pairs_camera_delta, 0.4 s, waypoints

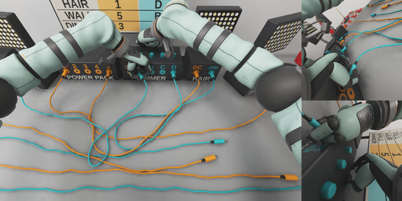R -6 -208 563, 15 6 99, -96 -23 16, 8, tips 14 25 90, 14 55 92, 5 36 63. L -38 -86 533, 0 60 80, -99 9 -7, 0, tips 22 -32 89, 15 -48 91, 5 -38 52. Base. Head 0 34. Camera 1203, 0 -61 -79

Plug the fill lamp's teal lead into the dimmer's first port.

R: position x=+0 y=+4 z=+7 rotation rx=-0.3 ry=+0.2 rz=-0.5 grip=-1 thumb thumb_x=+0 thumb_y=-1 thumb_z=+0 index index_x=+1 index_y=-4 index_z=-1 middle middle_x=+0 middle_y=+0 middle_z=+0 | L: position x=-1 y=+7 z=-12 rotation rx=-0.3 ry=-0.3 rz=-0.2 grip=+1 thumb thumb_x=-4 thumb_y=-18 thumb_z=-13 index index_x=+5 index_y=+19 index_z=-14 middle middle_x=+0 middle_y=+0 middle_z=+0 | base forward=+0 left=+0 turn_left=+0.0 | head pan=-0.2 tilt=-0.2
